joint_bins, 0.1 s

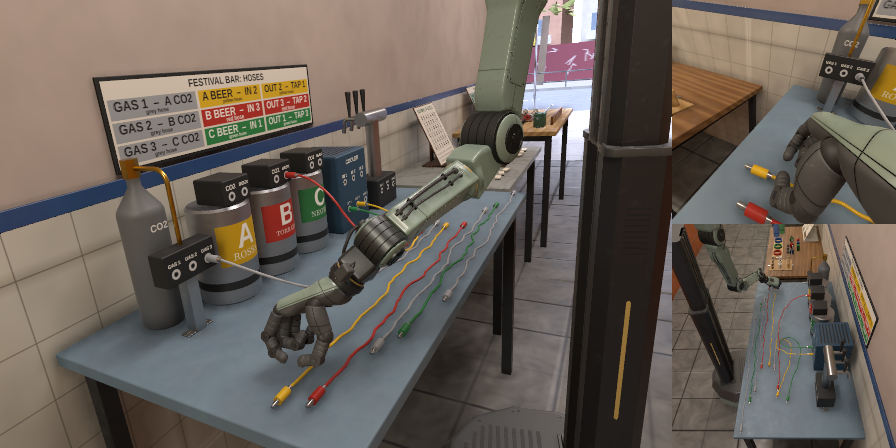R joints -57 9 66 -38 -44 96, 454 448 840, 9 43 -90, 99 -17 2, 8, tips 22 37 129, 24 76 131, 8 52 89, -13 48 80. Torso joints 838. Base. Camera 130 1064 1309, 32 -90 -31, -95 -31 -9

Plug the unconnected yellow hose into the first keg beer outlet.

127 133 118 127 132 132 19 128 128 128 128 128 128 128 128 128 128 128 128 128 128 128 128
